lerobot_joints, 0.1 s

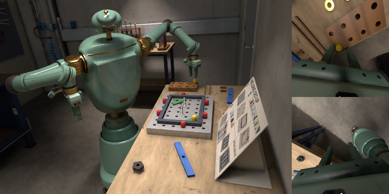R joints 88 84 -67 131 -127 121 96, 365 -359 172, 1 0 -100, -100 1 -1, 50. L joints 58 118 -71 123 117 -75 -68, 266 525 94, 0 -1 -100, -99 11 0, 44. Torso joints 260. Base. Camera 1358 -591 674, -77 49 -42, 57 81 -10
{"right_j1.pos": 87.5, "right_j2.pos": 83.9, "right_j3.pos": -66.6, "right_j4.pos": 131.2, "right_j5.pos": -126.5, "right_j6.pos": 121.4, "right_j7.pos": 96.3, "right_grip.pos": 45, "left_j1.pos": 58.3, "left_j2.pos": 117.9, "left_j3.pos": -70.6, "left_j4.pos": 123.1, "left_j5.pos": 117.4, "left_j6.pos": -75.4, "left_j7.pos": -68.0, "left_grip.pos": 40, "t1.pos": 259.6, "forward.pos": 0.0, "left.pos": 0.0, "turn_left.pos": 0.0}

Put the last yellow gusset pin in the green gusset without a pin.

{"right_j1.pos": 87.5, "right_j2.pos": 83.9, "right_j3.pos": -66.6, "right_j4.pos": 131.2, "right_j5.pos": -126.5, "right_j6.pos": 121.4, "right_j7.pos": 96.3, "right_grip.pos": 45, "left_j1.pos": 57.8, "left_j2.pos": 115.7, "left_j3.pos": -72.5, "left_j4.pos": 121.0, "left_j5.pos": 115.1, "left_j6.pos": -73.4, "left_j7.pos": -68.9, "left_grip.pos": 40, "t1.pos": 259.6, "forward.pos": 0.0, "left.pos": 0.0, "turn_left.pos": 0.0}
